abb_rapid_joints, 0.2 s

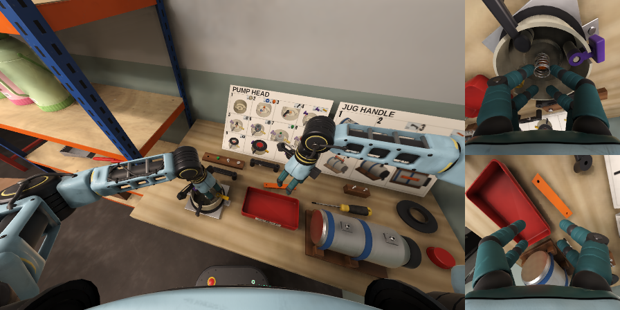R joints 93 59 -102 122 -93 81 -66, 398 -202 125, -1 0 -100, 63 -78 -1, 50, tips 19 -33 131, 19 33 131, -19 33 131, -19 -33 131. L joints 59 43 -81 118 58 -77 -63, 412 83 52, 16 -17 -97, 73 69 0, 20, tips 19 17 131, 19 -19 132, -19 -14 130, -19 14 129. Torso joints 724. Base. Camera 130 -1 599, 63 0 -77, 0 -100 0
T_ROB_R: MoveAbsJ [93.2,58.9,-102.2,121.7,-93.2,81.1,-66.1], vmax, fine, tool0;
T_ROB_R: g_MoveTo 49.6;
T_ROB_R: Set_thumb [18.5,-32.6,131.2];
T_ROB_R: Set_index [18.6,33.2,131.0];
T_ROB_R: Set_middle [-18.6,32.8,131.0];
T_ROB_R: Set_ring [-18.6,-32.8,130.9];
T_ROB_L: MoveAbsJ [59.1,43.0,-80.9,117.6,58.3,-77.5,-62.9], vmax, fine, tool0;
T_ROB_L: g_MoveTo 20.5;
T_ROB_L: Set_thumb [18.5,17.5,131.2];
T_ROB_L: Set_index [18.6,-19.2,131.6];
T_ROB_L: Set_middle [-18.6,-14.2,130.0];
T_ROB_L: Set_ring [-18.6,13.9,129.3];
Set_torso [723.9];
Set_base [0.0,0.0,0.0];

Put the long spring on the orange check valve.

T_ROB_R: g_MoveTo 49.9;
T_ROB_R: Set_thumb [18.5,-33.1,130.3];
T_ROB_R: Set_index [18.6,33.0,130.5];
T_ROB_R: Set_middle [-18.6,33.4,130.7];
T_ROB_R: Set_ring [-18.6,-32.9,130.9];
T_ROB_L: g_MoveTo 17.9;
T_ROB_L: Set_thumb [18.5,16.5,131.2];
T_ROB_L: Set_index [18.6,-20.2,131.6];
T_ROB_L: Set_middle [-18.6,-13.9,129.9];
T_ROB_L: Set_ring [-18.6,13.8,129.3];
Set_base [0.0,0.1,0.0];
